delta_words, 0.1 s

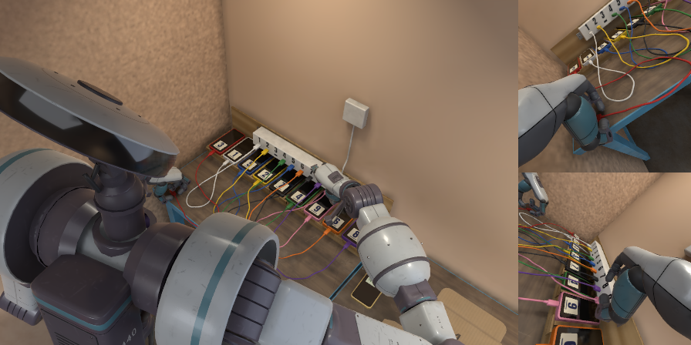R 197 1024 905, 4 89 46, -47 -39 79, 17, tips 24 31 134, 25 85 135, 9 54 93. L -316 1178 1005, 4 100 4, -74 5 -67, 9, tips 24 -38 133, 26 -80 135, 9 -54 93. Base. Camera 1177, -1 72 69, 100 1 0

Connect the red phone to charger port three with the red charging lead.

R right 0 close 1t500500500i500500500m500500499 L down 2 tipaway 0 open 1t500500501i499501500m500500500 B500500500
